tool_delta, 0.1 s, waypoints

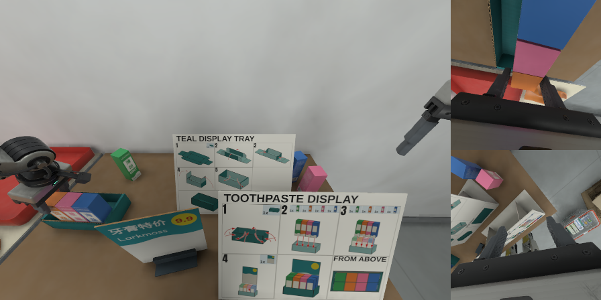R 387 186 206, 0 100 0, 86 0 -50, 75. L -513 407 250, -41 91 2, -4 0 -100, 56. Base. Head 0 40. Camera 1353, 0 64 77, 100 0 0

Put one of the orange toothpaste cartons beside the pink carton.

R501500500 L500500500500500500499 B500500500 E504499
